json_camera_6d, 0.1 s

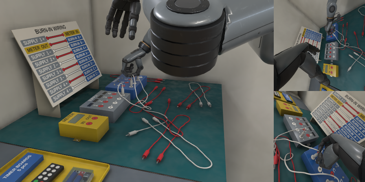R -27 -62 1110, -5 95 32, -98 2 -22, 0, tips 18 38 106, 25 54 107, 6 44 74, -13 40 66. L -36 -167 712, -16 96 21, 38 26 -89, 96, tips 17 13 122, 29 -106 123, 6 -107 125, -18 -107 121. Base. Camera 424, 0 -94 -35
{"right": {"position": [-0.027, -0.062, 1.110], "rotation": [0.214, 0.318, -0.924, -0.976, 0.024, -0.218], "gripper": 0.000, "thumb": [0.018, 0.038, 0.106], "index": [0.025, 0.054, 0.107], "middle": [0.006, 0.044, 0.074], "ring": [-0.013, 0.040, 0.066]}, "left": {"position": [-0.036, -0.167, 0.712], "rotation": [0.913, 0.060, 0.404, 0.377, 0.258, -0.890], "gripper": 0.096, "thumb": [0.017, 0.013, 0.122], "index": [0.029, -0.106, 0.123], "middle": [0.006, -0.107, 0.125], "ring": [-0.018, -0.107, 0.121]}, "base": [0.000, 0.000, 0.000]}

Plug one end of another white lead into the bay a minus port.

{"right": {"position": [-0.027, -0.056, 1.113], "rotation": [0.215, 0.318, -0.924, -0.976, 0.025, -0.218], "gripper": 0.001, "thumb": [0.019, 0.042, 0.105], "index": [0.025, 0.050, 0.106], "middle": [0.006, 0.044, 0.071], "ring": [-0.013, 0.040, 0.064]}, "left": {"position": [-0.036, -0.167, 0.712], "rotation": [0.913, 0.060, 0.404, 0.377, 0.258, -0.890], "gripper": 0.096, "thumb": [0.017, 0.013, 0.122], "index": [0.029, -0.106, 0.123], "middle": [0.006, -0.107, 0.125], "ring": [-0.018, -0.107, 0.121]}, "base": [0.000, 0.000, 0.000]}
